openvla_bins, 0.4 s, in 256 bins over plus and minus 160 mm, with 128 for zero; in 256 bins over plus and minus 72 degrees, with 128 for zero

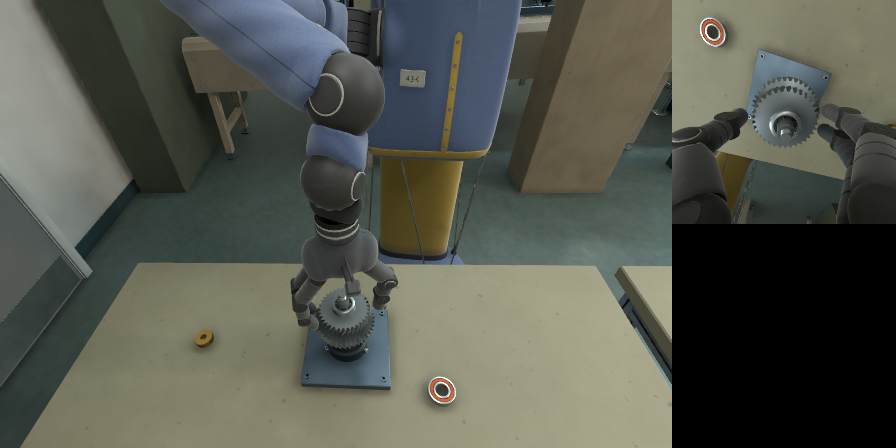R 15 141 610, 7 74 67, -98 16 -7, 96, tips 0 -60 177, 15 58 178, -15 59 178. Base. Camera 649, -7 -74 -67

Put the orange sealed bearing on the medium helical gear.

127 95 98 128 128 128 151 128 131 128 128 124 128 128 125 128 128 128 128
